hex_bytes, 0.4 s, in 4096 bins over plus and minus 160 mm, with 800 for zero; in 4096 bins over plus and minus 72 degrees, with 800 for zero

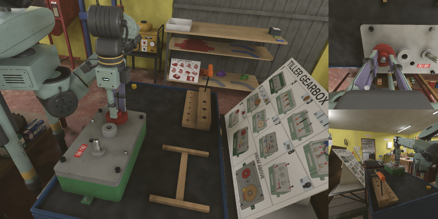R -126 351 484, 0 100 0, -17 0 -99, 27. Base. Camera 480, 3 58 81, 100 -6 0

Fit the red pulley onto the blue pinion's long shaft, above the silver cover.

800800800800800800B05800800800
